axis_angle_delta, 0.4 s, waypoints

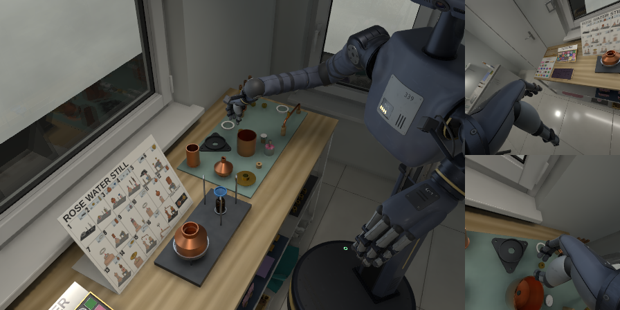R 371 -536 150, 0 0 -100, 19 -98 0, 24, tips 15 27 124, 23 66 125, 6 67 126, -10 40 66, -22 39 60. L 411 351 521, 0 0 -100, -100 0 0, 96, tips 15 12 123, 21 -106 124, 4 -106 125, -13 -107 122, -28 -104 102. Base. Camera 810 645 1077, -26 -70 -66, -94 33 2

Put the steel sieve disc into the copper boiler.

right position: -7.5 -3.0 -3.8; rotation: -0.03 -0.01 -1.00 14.1; gripper: 2.5; thumb: 0.0 0.0 0.0; index: 0.0 0.0 0.0; middle: 0.0 0.0 0.0; ring: 0.0 0.0 0.1; little: 0.0 0.0 0.0
left position: 0.0 0.0 0.0
base: 0.0 0.0 0.0
